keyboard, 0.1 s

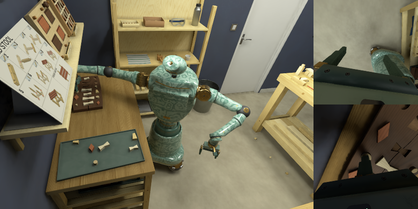R -617 953 1264, -1 100 0, 46 1 89, 0. L 489 1168 822, 0 100 0, -97 0 26, 110. Base. Camera 1869, 5 64 76, 100 -8 0

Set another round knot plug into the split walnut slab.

-
